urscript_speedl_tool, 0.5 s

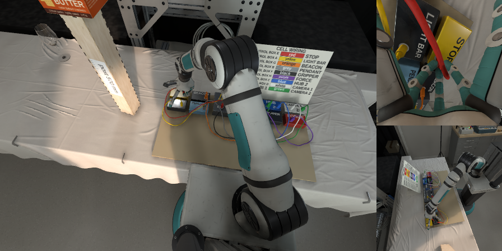R -23 787 636, -4 98 17, 62 -11 78, 85, tips 0 -118 127, 112 -37 129, 12 8 149, -11 15 147, -7 -7 146. Base. Camera 869, 0 88 47, 100 0 0

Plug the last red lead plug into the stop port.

speedl(in_tool([-0.003, -0.002, 0.019, 0.00, 0.00, 0.00]), a=5)
rq_move(141)
set_thumb([0.000, 0.000, 0.000])
set_index([0.000, 0.000, 0.000])
set_middle([0.000, 0.000, 0.000])
set_ring([0.000, 0.000, 0.000])
set_little([0.000, 0.000, 0.000])
set_base([0.000, 0.000, 0.000])
